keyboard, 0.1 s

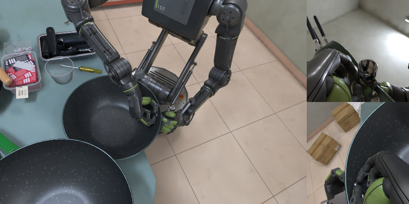R 120 669 368, 86 52 0, -22 37 -90, 0, tips 17 36 105, 19 57 108, 7 45 64, -10 43 57, -22 42 51. L 119 661 370, -89 -46 4, -21 46 86, 0, tips 15 -35 106, 20 -55 107, 6 -44 66, -10 -42 59, -22 -41 54. Camera 750, 13 83 54, 99 -16 0

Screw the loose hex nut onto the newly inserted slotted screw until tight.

R> x1 L> thumb 0 -1 -2 index 0 1 -2 middle 0 0 -1
